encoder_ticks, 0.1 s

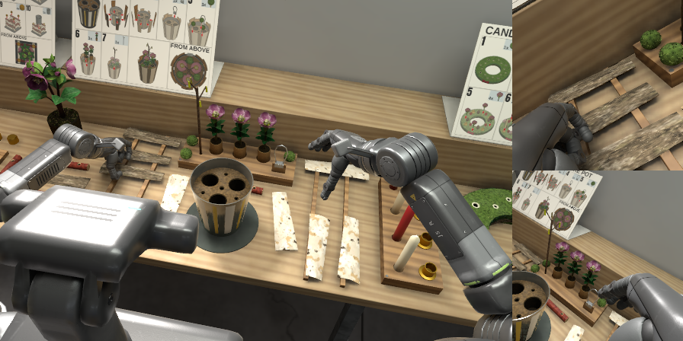R joints 95 68 -70 110 -86 61 -146, 475 -223 1178, 5 38 -92, 95 28 16, 96, tips 15 -12 123, 21 106 124, 4 106 125, -13 107 122, -28 104 102. L joints 61 43 -61 65 66 -50 22, 639 304 886, 0 -21 -98, -100 1 0, 31, tips 16 -15 107, 16 -79 107, 6 -43 74, -10 -40 66, -21 -39 59. Torso joints 327. Base. Camera -137 -161 1796, 68 8 -73, 17 -98 6
3126,2822,1252,3299,1074,2745,381,96,15,-12,123,21,106,124,4,106,125,-13,107,122,-28,104,102,2747,2534,1359,2793,2796,1482,2294,31,16,-15,107,16,-79,107,6,-43,74,-10,-40,66,-21,-39,59,327,0,0,2048

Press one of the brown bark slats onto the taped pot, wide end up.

3126,2822,1252,3299,1074,2745,381,96,15,-12,123,21,106,124,4,106,125,-13,107,122,-28,104,102,2735,2526,1358,2779,2793,1498,2288,31,16,-15,106,16,-79,107,6,-43,74,-10,-40,66,-22,-39,59,327,0,0,2048
